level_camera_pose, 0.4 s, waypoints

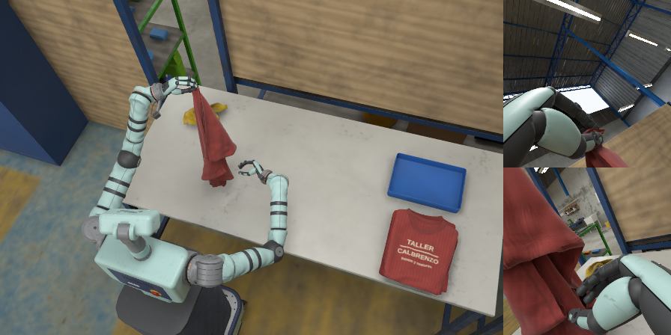R -210 1738 1015, -96 29 2, 3 0 100, 17, tips 12 24 104, 18 54 105, 4 53 105. L -323 1240 1074, 92 37 13, -37 93 -5, 0, tips 15 -34 103, 17 -48 105, 4 -46 104. Base. Camera 2877, -8 86 51, 100 9 0
R447935504404529502503500600017t500500500i500500500m500500500 L419810518592537513463593495000t500500500i500500500m500500500 B500500500

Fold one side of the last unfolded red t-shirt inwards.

R443938507404527494494500600031t501493501i500507500m500509501 Lt499489496i500511496m500503498
